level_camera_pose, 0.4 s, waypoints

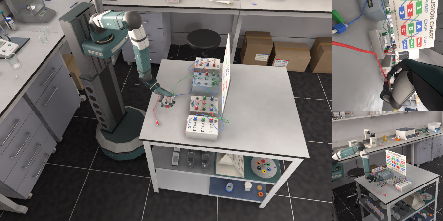R -41 1102 960, 8 78 -62, 97 -20 -13, 1, tips 17 34 106, 21 56 108, 7 44 64. Base. Camera 1173, -4 76 65, 100 5 0
R490776490508578438597480487001t500500500i500500500m500500500 B500500500

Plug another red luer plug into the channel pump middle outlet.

R500767498520587455590465473000t501511494i500489494m500501499
